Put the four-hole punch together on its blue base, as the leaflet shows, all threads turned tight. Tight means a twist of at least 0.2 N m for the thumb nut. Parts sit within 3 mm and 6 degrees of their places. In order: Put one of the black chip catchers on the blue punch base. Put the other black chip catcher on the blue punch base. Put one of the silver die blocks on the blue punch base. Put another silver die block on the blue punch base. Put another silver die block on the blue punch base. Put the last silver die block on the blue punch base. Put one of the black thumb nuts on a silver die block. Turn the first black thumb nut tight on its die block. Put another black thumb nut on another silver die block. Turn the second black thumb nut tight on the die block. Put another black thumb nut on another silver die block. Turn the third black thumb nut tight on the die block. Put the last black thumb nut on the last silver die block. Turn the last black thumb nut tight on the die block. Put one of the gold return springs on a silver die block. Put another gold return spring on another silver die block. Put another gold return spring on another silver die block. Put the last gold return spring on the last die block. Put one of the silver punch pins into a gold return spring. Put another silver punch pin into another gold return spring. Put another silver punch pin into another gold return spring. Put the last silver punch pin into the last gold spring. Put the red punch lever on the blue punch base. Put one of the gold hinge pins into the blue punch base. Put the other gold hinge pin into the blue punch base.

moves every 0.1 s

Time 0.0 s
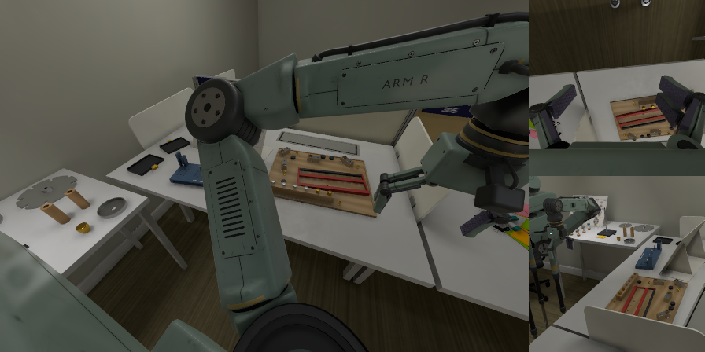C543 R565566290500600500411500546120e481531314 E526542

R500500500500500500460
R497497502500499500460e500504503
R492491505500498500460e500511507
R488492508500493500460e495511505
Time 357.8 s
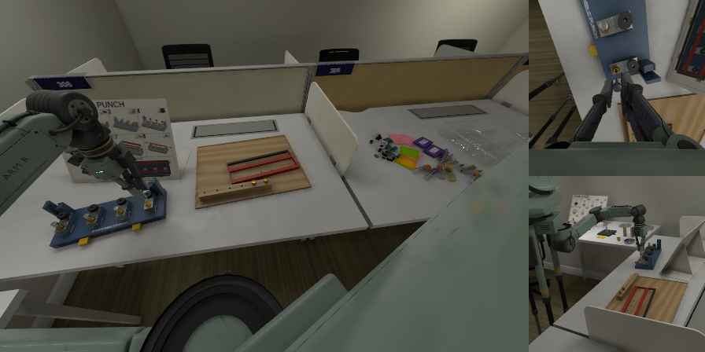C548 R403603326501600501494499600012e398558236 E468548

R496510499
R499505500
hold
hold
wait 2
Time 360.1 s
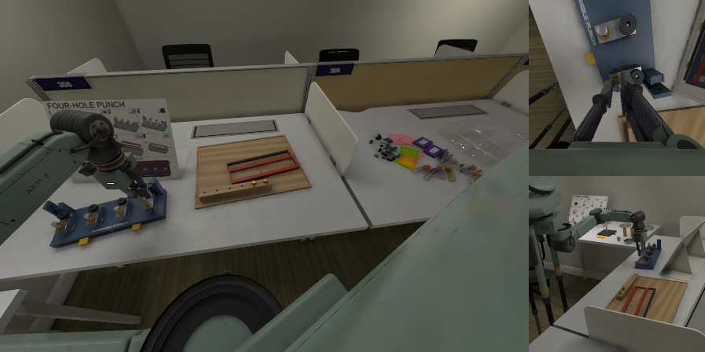C548 R402612325495600501494499600012e398561235 E468548

hold
hold
R500504500e500500499
R500508500e500501499
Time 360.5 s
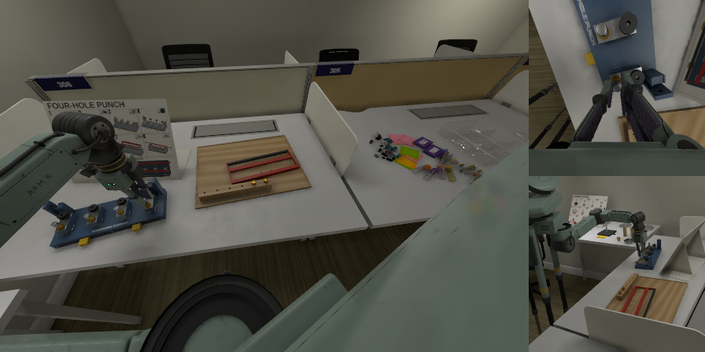C548 R402613325495600501494499600012e398561235 E468548

R500508500e500501499
R500506500
hold
hold
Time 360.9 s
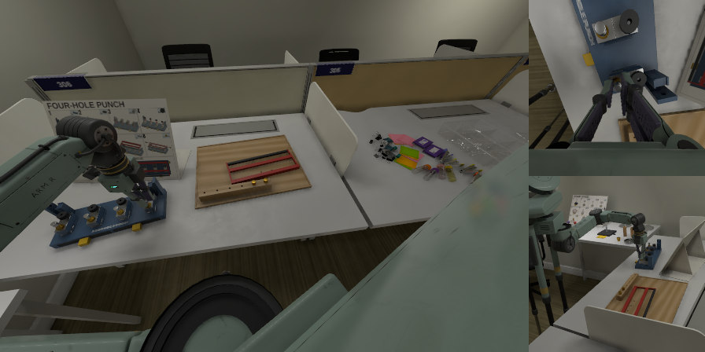C548 R402615325495600501494499600012e397562235 E468548

hold
R500501500500500500510
R500501500500500500509
hold
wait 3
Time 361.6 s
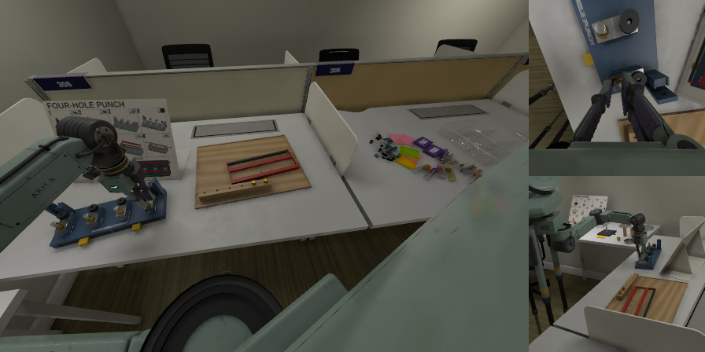C548 R402615325495600501494499600018e397562235 E468548

hold
hold
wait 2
R503487501
R506476503500499500505
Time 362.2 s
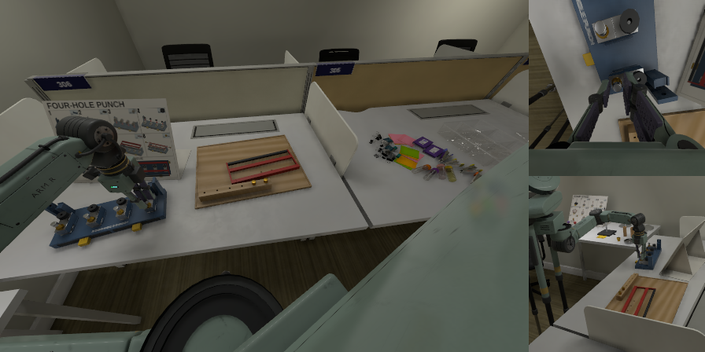C548 R402614325495600501494499600021e398561235 E468548

R514475506500495499500
R522485510500489499500e502487513
R528495513500484499500e502489517
R532499515500482499500e502490520
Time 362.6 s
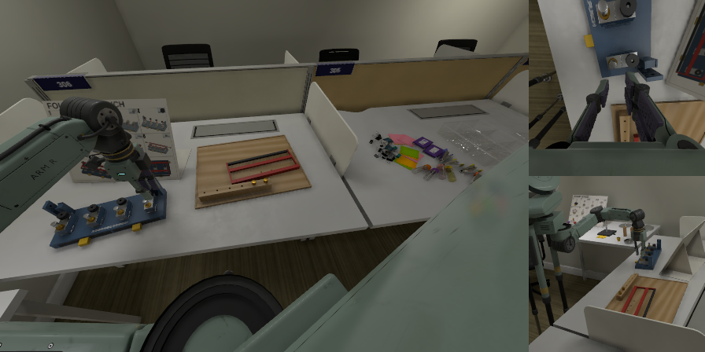C548 R410606329496600500481499598026e398556240 E468548

R536501516500481499500e502493523
R538502517500480498500e503492524
R537503516500480498500
R537503517500480498500
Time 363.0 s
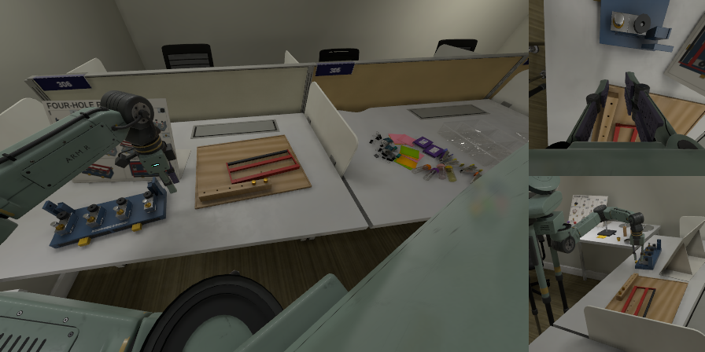C548 R425607336498600499454500589026e400553250 E468548

R538503517501481499500
R538502517501481499500e507491526
R534502515501482499500e508491525
R529502513500484498500e507493521
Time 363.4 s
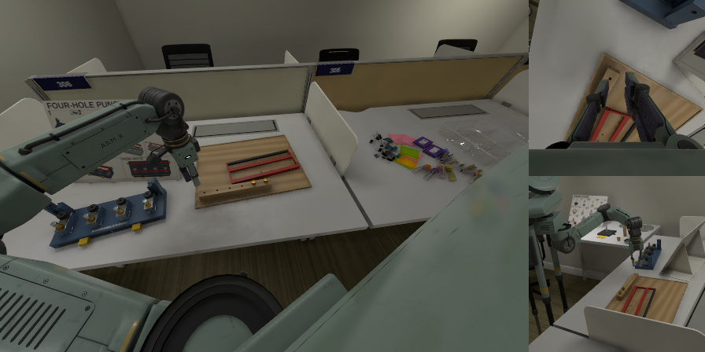C548 R441608342499600500432500573026e402550261 E468548

R521502510500489499500
R513501506501490499500
R507500503501477500500
R502500501500461500500e499502501
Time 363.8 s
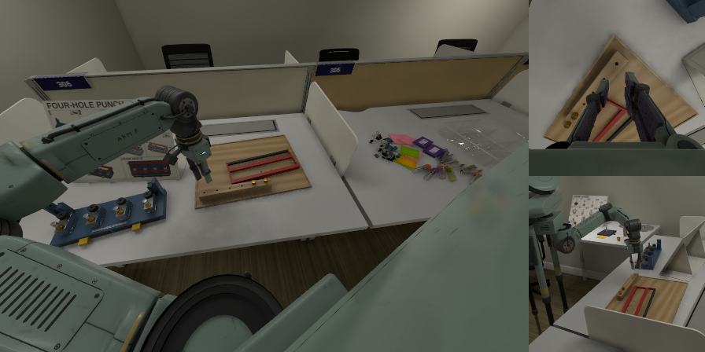C548 R447609345500600500418500557026e404548265 E468548

R500500500500452500500
R500500500500450499500
R500500500500449500500e499502499
R500500500500450500500
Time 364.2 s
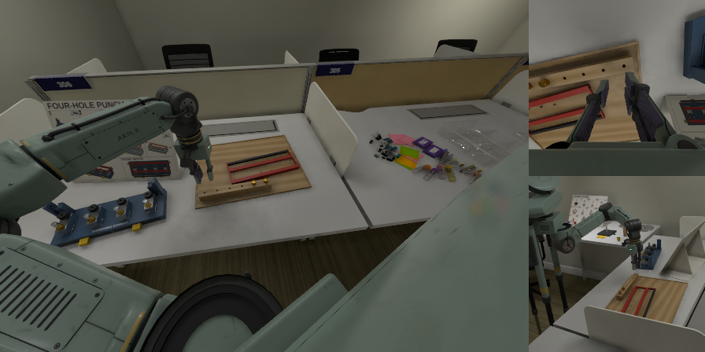C548 R447609345500600500400500490026e404548266 E468548

R500500500500450500500
R500500500500450500500e499502500
R500500500500450500500
R501501501500453500500
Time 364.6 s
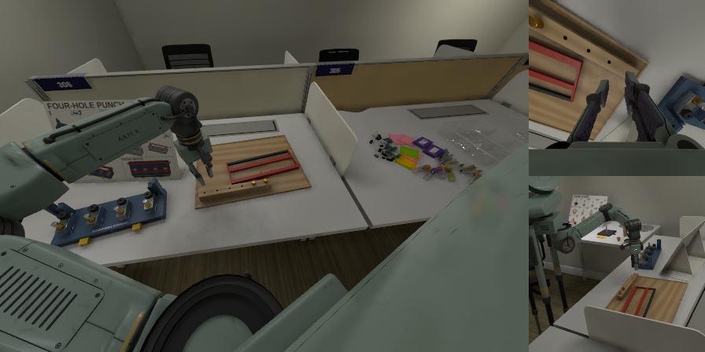C548 R447609345500600500431500428026e404549266 E468548

R509500504500465500500e502500507
R519500508500478500500e502510517
R527502512500484500500
R531503514500484500500
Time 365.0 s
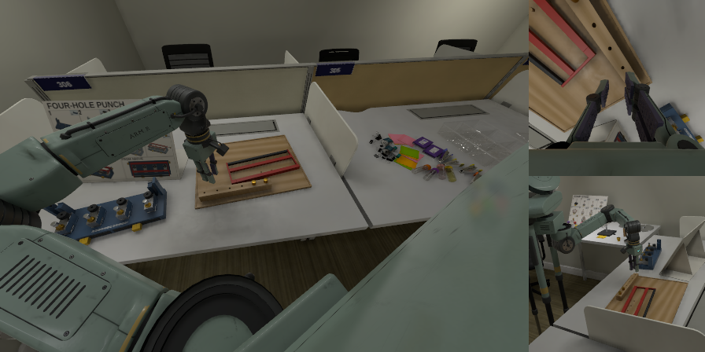C548 R454609348500600500464500407026e406550271 E468548

R534502516500483500500
R536502516500482500500
R535503516500482500500
R535503515501482500500e515506530
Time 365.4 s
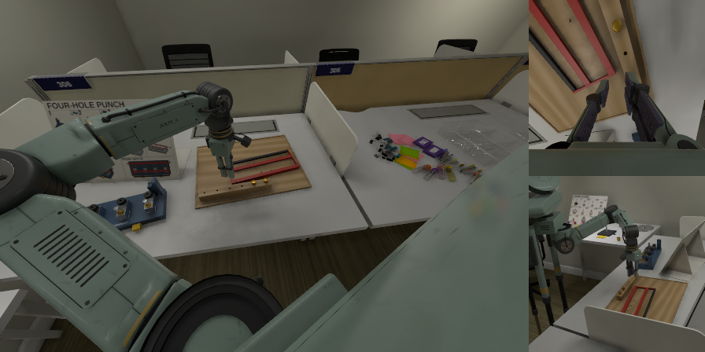C548 R468610354500600499488499401026e412548284 E468548

R534502515501482500500e515509529
R535503516500482500500e518504529
R533503515500482500500
R531504514501483500500
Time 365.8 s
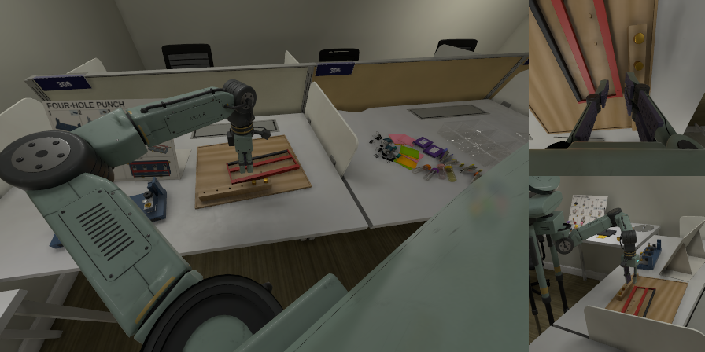C548 R482611360500600499514499401026e420549295 E468548

R527507512501485500500
R522510510500488500500
R515512507500493499500
R508513504
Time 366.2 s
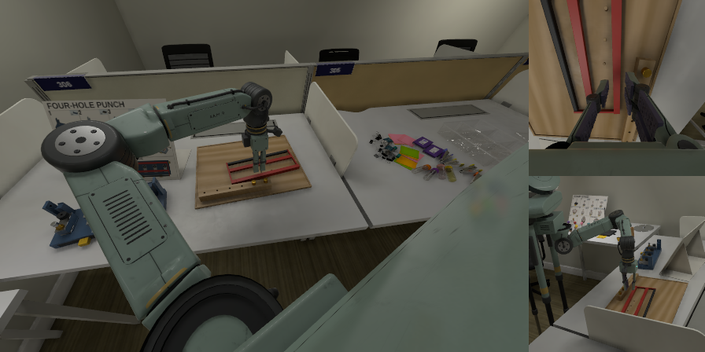C548 R491615364500600499531499405026e426550303 E468548

R502509501
hold
hold
R500500500
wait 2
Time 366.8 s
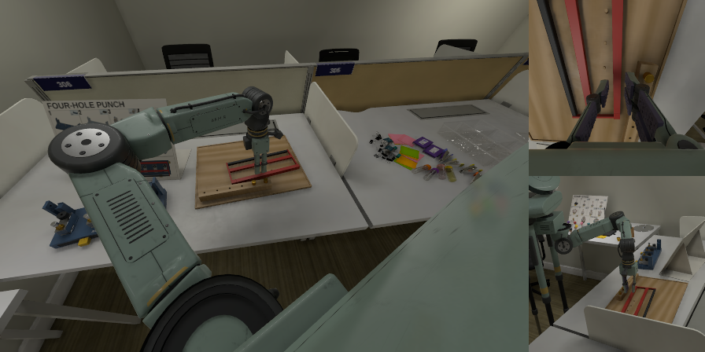C548 R492617365500600500531500405026e426552303 E468548

R501509500e501500501
R501518499500500501500
R501524499
R501523500
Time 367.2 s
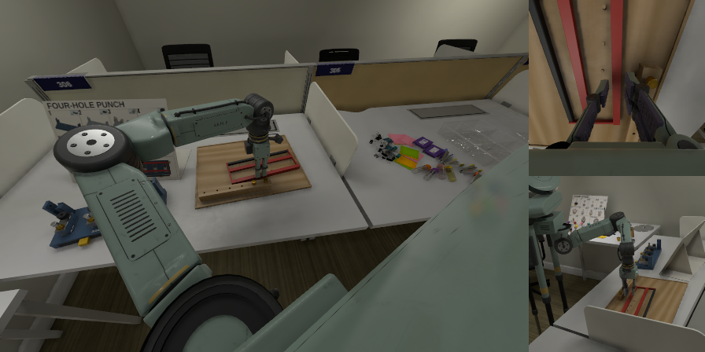C548 R492623364500600500531500405026e426553304 E468548

R500518501
R500512500
hold
R500502500
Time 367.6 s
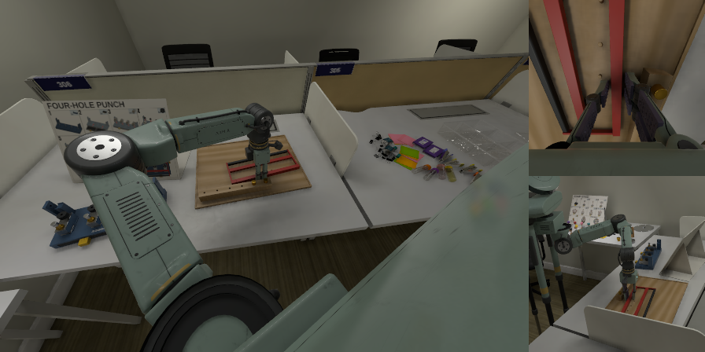C548 R493629365500600500531500405026e426557305 E468548

hold
R500500500501500500474
hold
R500499500500500500500
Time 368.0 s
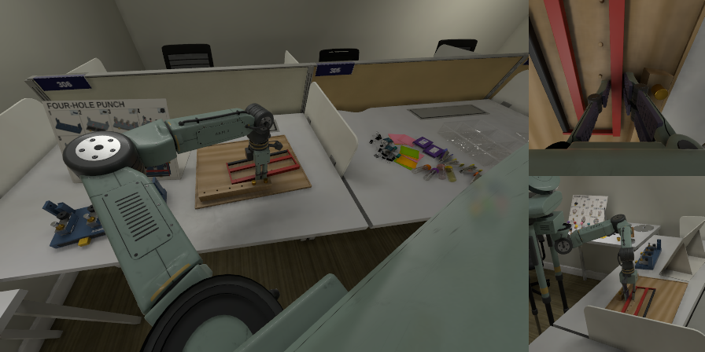C548 R493629365500600501531501405019e426557305 E468548

R500500500
hold
hold
hold
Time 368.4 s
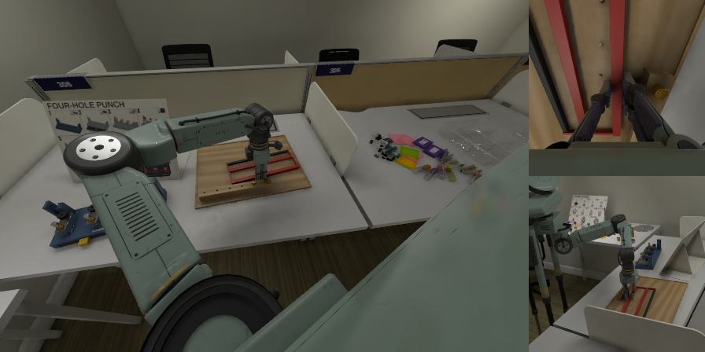C548 R493629365500600500531500405015e426557305 E468548

hold
hold
hold
R500486500
R499473499e501484495
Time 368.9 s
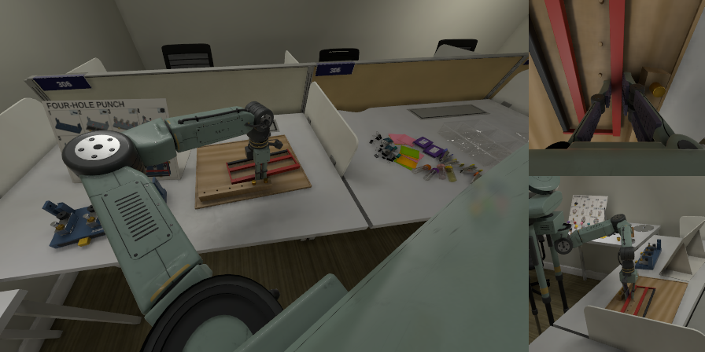C549 R493626364500600499531500405015e426556305 E468548

R492465499501502500500
R485468496501505500500
R482478495501511500500
R482487496501516500500
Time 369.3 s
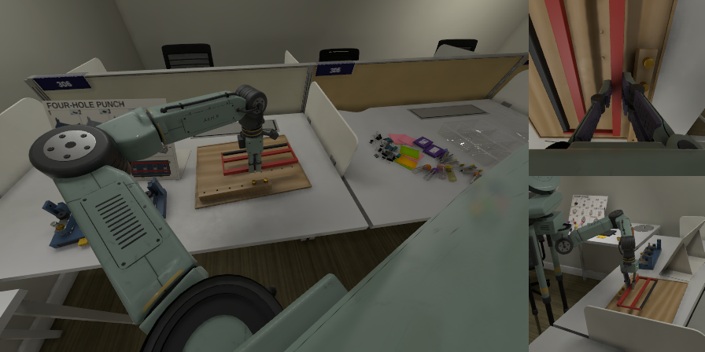C548 R487615363500600500520500402015e423550300 E468548

R482493495500519500500
R479494495500519500500
R476495494500519500500e486501483
R475495493501519500500e486501482
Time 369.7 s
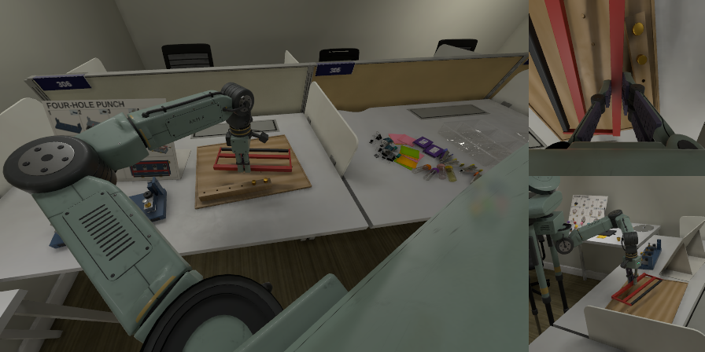C548 R478613361500600499492499400015e418552295 E468548

R475495493501519500500e486502482
R474495493501520500500e486505482
R474495493500519500500e487504482
R475495493500519500500e488504482
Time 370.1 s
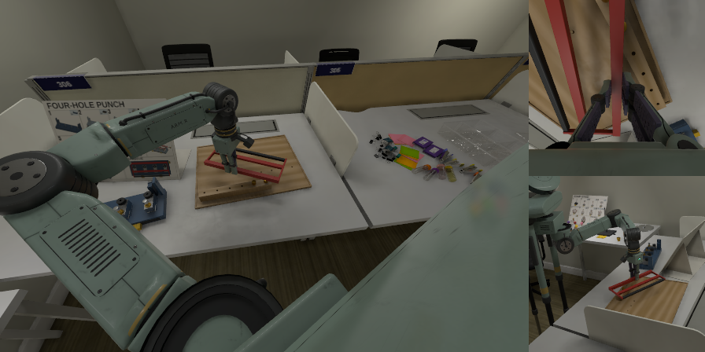C548 R467612358499600500464500407015e413554288 E468548

R474495493500519500500e488505482
R474496493500519500500e489506483
R474495493500519499500e489506482
R474495493501520499500e490504481
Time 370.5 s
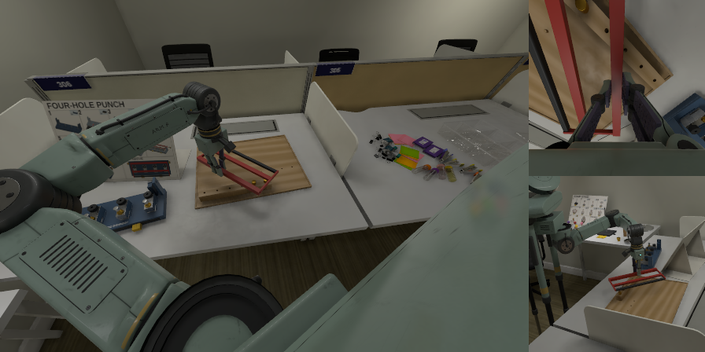C548 R456610355500600500439500421015e408556281 E468548

R475495493501519500500
R475495493500519500500
R475495493500519500500
R474496493500519499500
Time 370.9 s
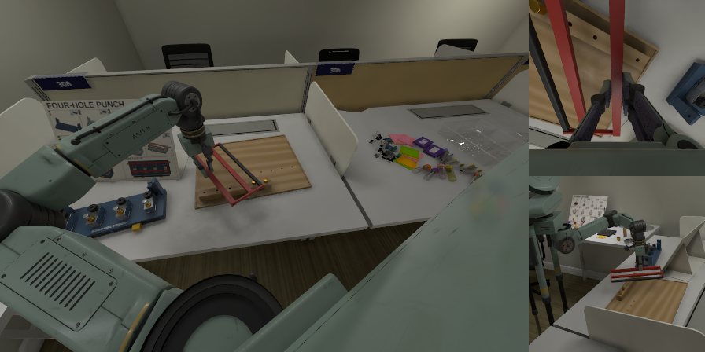C548 R446609352499600500419499441015e404558274 E468548

R475496493500519499500
R474495494500519500500e494503485
R474495493500519500500e495501485
R474495493500519500500e495502485
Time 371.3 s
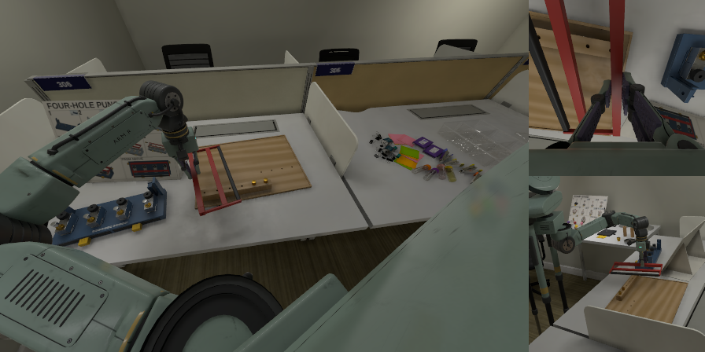C548 R435608350499600500406499466015e402560268 E468548

R475495493500519499500e495506486
R475495493500520500500e496504487
R475495493500519500500e496503486
R474495493500519500500e497502489
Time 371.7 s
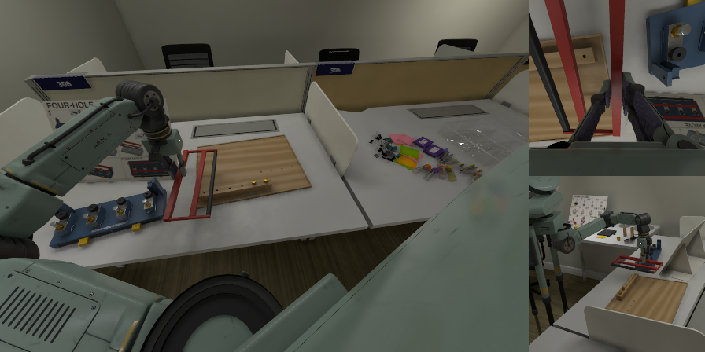C548 R424606347499600501400499494015e400561262 E468548

R474495493499519499500e497503489
R475496493499519499500e499494489
R475496493500519500500e500488487
R475495493500519500500e500490489
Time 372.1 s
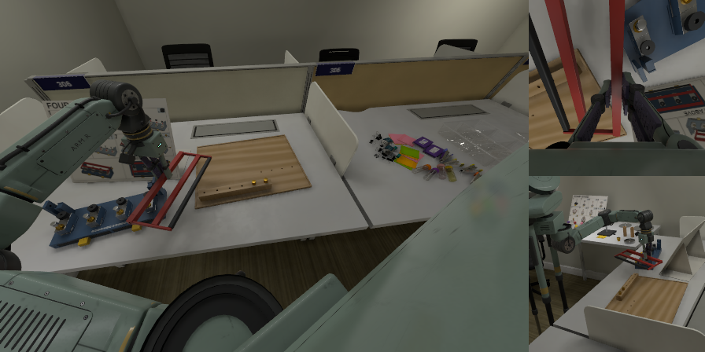C548 R414605344499600501403499522015e399560257 E468548

R475494493500519500500
R475495493499519499500
R475495493499519500500
R473495492500519500500
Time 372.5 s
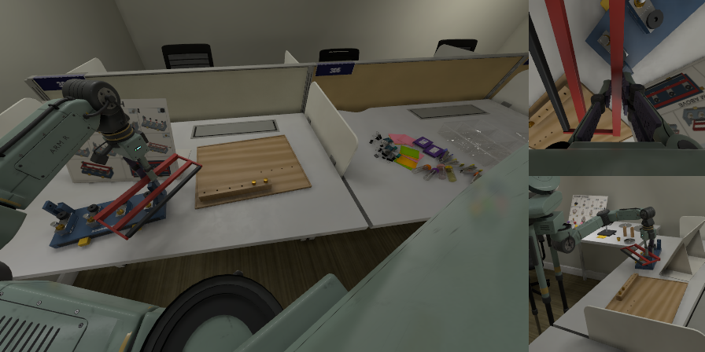C548 R403603342500600500413499549015e399560254 E468548

R474495492500520500500
R474496493499519500500e500498495
R475495493499519500500e502487494
R474494493499519500500e503484494
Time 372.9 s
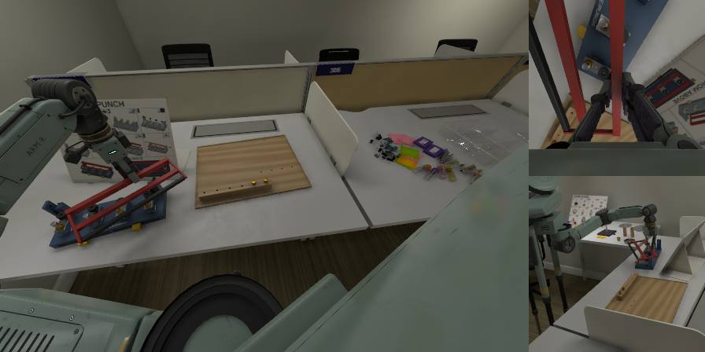C548 R393602339500600501429500571015e398560251 E468548

R474494493500520500500e501492496
R475496493499520500500e500500498
R478497493499519500500e500501499
R478497493499519500500e500501500
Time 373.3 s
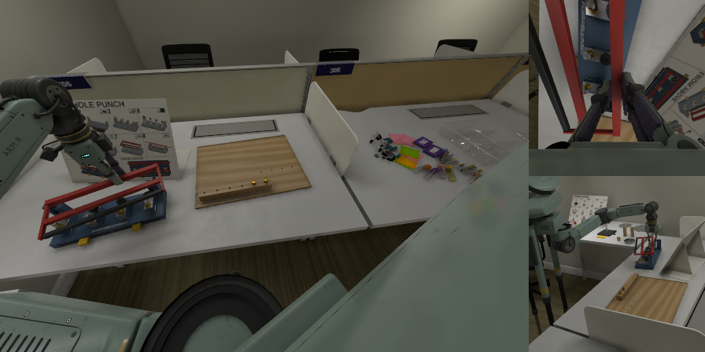C548 R383600336501600501453500588015e398558249 E468548

R480499494499517500500e500502500
R482503495499515501500e499504501
R487509497499509501500e499505501
R491511498e499506500
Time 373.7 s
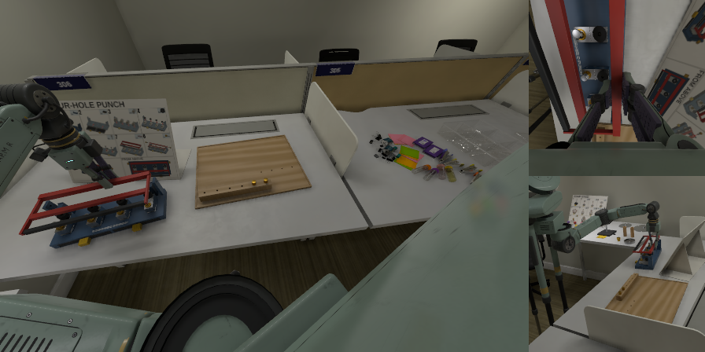C548 R376603335500600500469500595015e398560249 E468548

R495508498e500503498
R499502499
hold
hold
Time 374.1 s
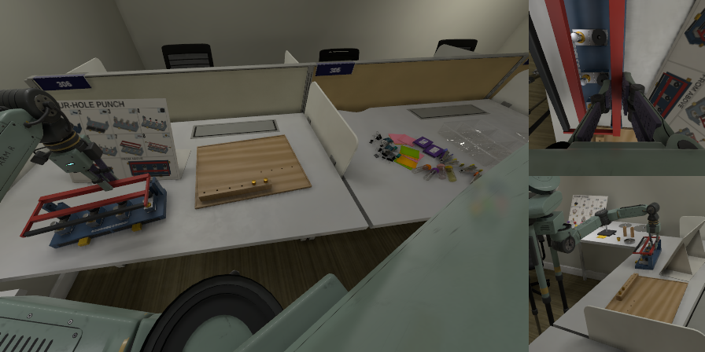C548 R375605334500600500469500595015e398561248 E468548

hold
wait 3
R499501499497500501500
R498503499496500502500
R499505500
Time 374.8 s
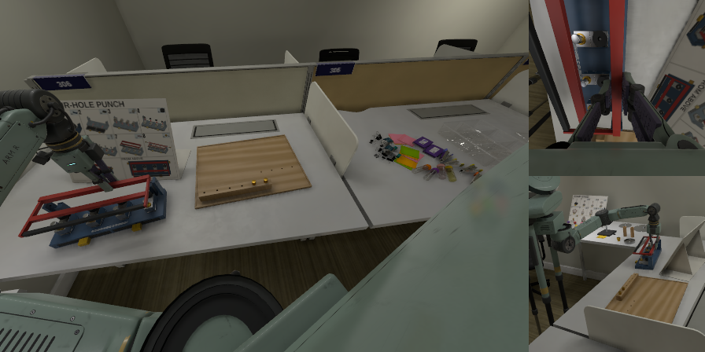C548 R375606334499600498469502595015e398561249 E468548

R500505500498500501500
R502503500
R503501501
R502501501500500499500
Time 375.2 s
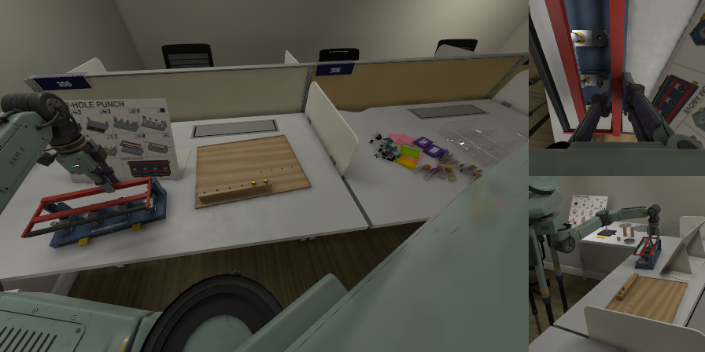C548 R375607335498600497469502595015e398561250 E468548

R501503500
R500504499
R500503499499500499500
hold
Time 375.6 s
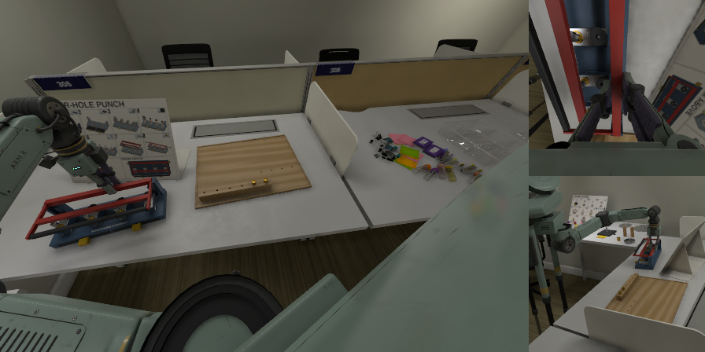C548 R375609334500600497469503595015e397563249 E468548

hold
R500498500
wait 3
R500501501
R499504501
R499505501
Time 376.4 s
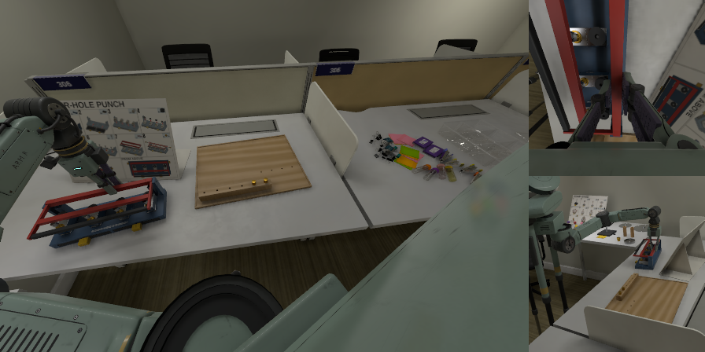C548 R375610335500600497469503595015e397564250 E468548

R500503500
R501502499500501500500
R501501498
R501501498499500500500
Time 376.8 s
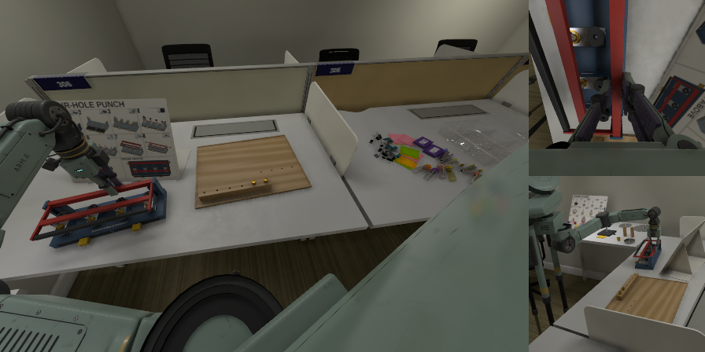C548 R375611335500600498469502595015e397565249 E468548

R500502498499498500500
R500501499499499499500
R499501500
hold
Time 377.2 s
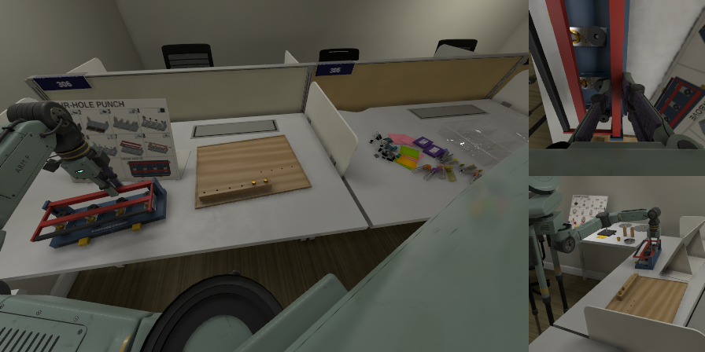C548 R375612334501600497469503595015e397565249 E468548

hold
R500502500500500500511
hold
R500501500
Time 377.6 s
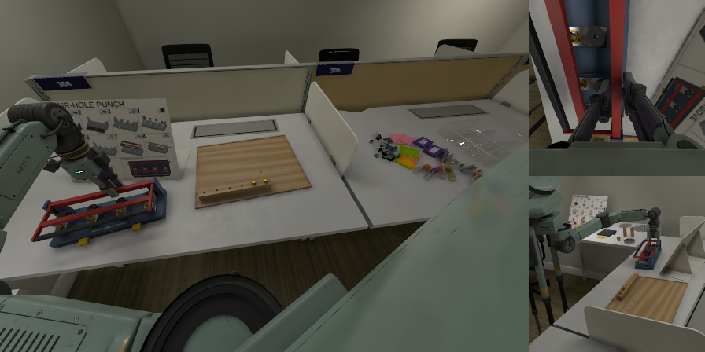C548 R375613334501600498469502595022e397565249 E468548

hold
hold
hold
R500490500e501493501
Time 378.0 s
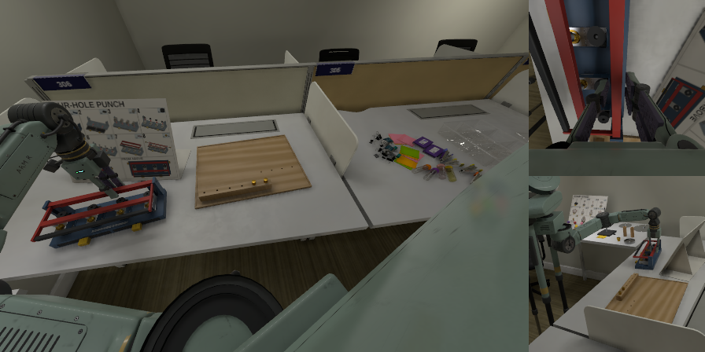C548 R375612334501600497469503595027e397565249 E468548

R500479500e502487502
R500472500e503484503
R500472500e503485503
R500479500e502490504
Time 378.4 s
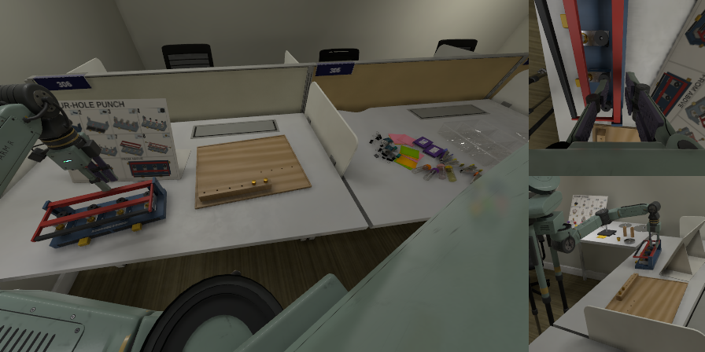C548 R375602334501600498469503595027e398560250 E468548

R501486500e502492501
hold
hold
hold
B500502498
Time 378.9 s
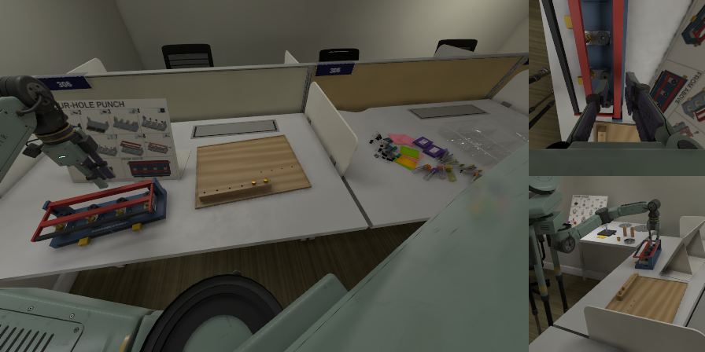C548 R375599334501600498469503595027e399558251 E468548

B498508492
B494516484
R499499500 B490524475
B488531467
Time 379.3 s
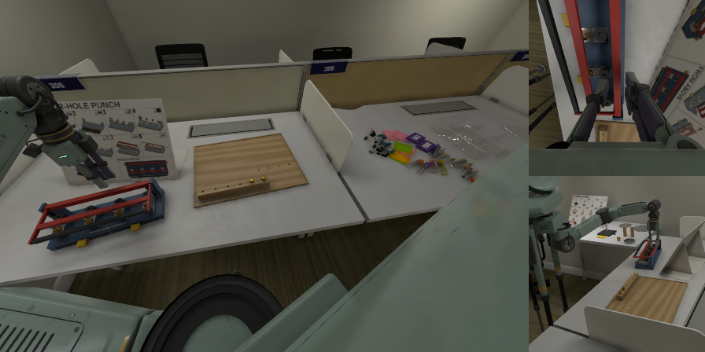C548 R375599334501600497469503595027e399558251 E468548

B487536462
B486540458
B485541457
B485541457
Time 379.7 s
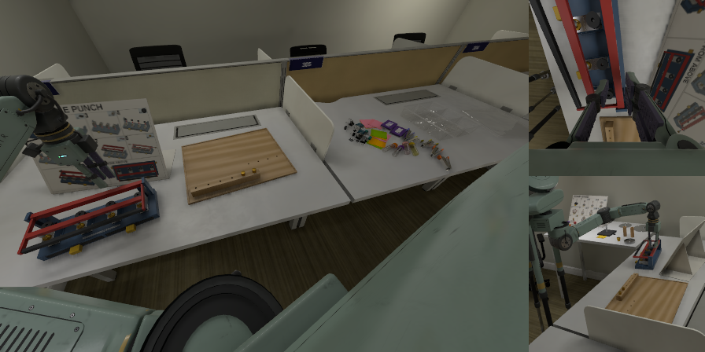C548 R375599334501600497469503595027e399558251 E468548

B486538461
B488534464
B490527471
B493520478
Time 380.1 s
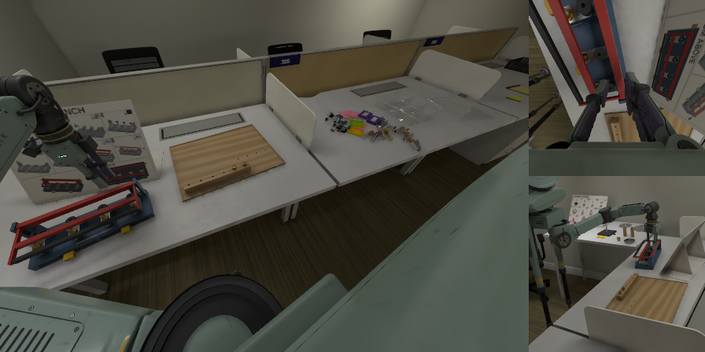C548 R375599334501600497469503595027e399558251 E468548

B495512487
hold
hold
hold
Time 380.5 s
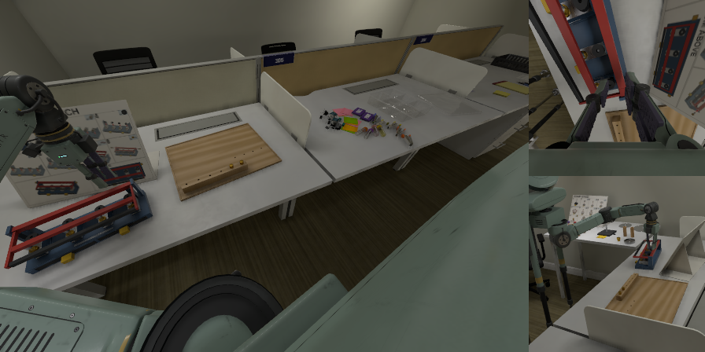C548 R375599334501600497469503595027e399558251 E468548

hold
hold
E506500
E526500
E558500
